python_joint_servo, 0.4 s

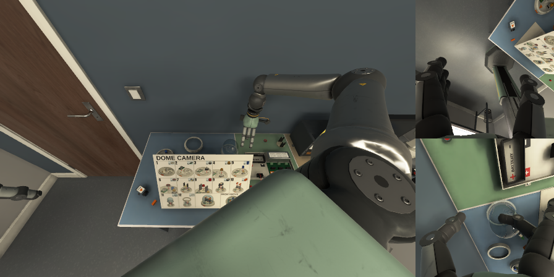R joints 95 73 -116 92 -69 1 -29, 457 -513 136, -1 0 -100, -74 68 0, 57, tips 0 -44 143, 23 103 129, 0 30 132, -23 103 129. L joints 162 53 -133 128 -84 41 -118, 381 299 467, 0 0 -100, 0 -100 0, 126, tips 0 76 145, 23 -74 147, 0 -74 147, -23 -74 147. Torso joints 859. Base. Camera 119 -40 758, 53 -32 -78, -52 -86 0
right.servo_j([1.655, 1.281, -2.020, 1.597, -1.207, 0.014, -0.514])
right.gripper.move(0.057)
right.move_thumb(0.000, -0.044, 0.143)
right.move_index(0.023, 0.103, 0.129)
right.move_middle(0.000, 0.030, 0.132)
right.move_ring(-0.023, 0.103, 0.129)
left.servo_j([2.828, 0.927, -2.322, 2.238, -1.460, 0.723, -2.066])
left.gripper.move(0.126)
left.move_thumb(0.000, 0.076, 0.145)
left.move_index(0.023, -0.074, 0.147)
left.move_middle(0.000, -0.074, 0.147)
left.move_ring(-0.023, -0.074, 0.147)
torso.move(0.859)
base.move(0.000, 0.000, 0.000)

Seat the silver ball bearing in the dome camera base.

right.servo_j([1.611, 1.381, -1.973, 1.396, -1.223, 0.065, -0.265])
right.gripper.move(0.038)
right.move_thumb(0.000, -0.028, 0.129)
right.move_middle(0.000, 0.026, 0.131)
right.move_ring(-0.023, 0.103, 0.128)
left.servo_j([2.826, 0.925, -2.322, 2.237, -1.459, 0.723, -2.067])
